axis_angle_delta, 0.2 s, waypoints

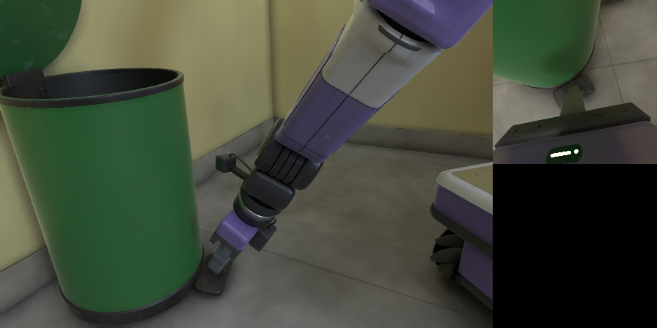R 702 -346 31, 40 -35 -85, -66 -75 0, 0. Camera 739 131 416, -19 -90 -39, -97 23 -7

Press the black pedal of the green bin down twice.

position: 0.1 0.1 1.2; rotation: 0.90 -0.34 0.26 0.1
